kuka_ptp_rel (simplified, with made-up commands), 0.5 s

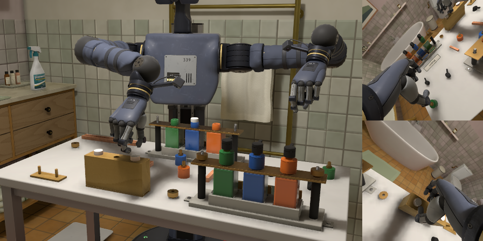R joints 99 8 -104 62 67 -71 75, 707 -38 960, 0 -1 -100, 96 -27 0, 22, tips 16 21 106, 17 73 108, 6 44 74, -10 40 66, -21 39 59. L joints 105 78 -91 98 101 -66 -10, 531 390 1041, 0 0 -100, -87 50 0, 36, tips 15 -12 112, 15 -82 113, 6 -43 74, -10 -40 66, -21 -39 60. Torso joints 642. Base. Camera 1655 211 1277, -96 -13 -24, -13 99 0

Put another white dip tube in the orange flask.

R: PTP_REL {A1 -0.72, A2 -0.09, A3 -0.16, A4 0.02, A5 -0.61, A6 0.38, A7 0.49}
R: GRIP(22.0)
L: PTP_REL {A1 -0.02, A2 -0.05, A3 -0.01, A4 -0.07, A5 0.01, A6 0.01, A7 -0.02}
L: GRIP(36.0)
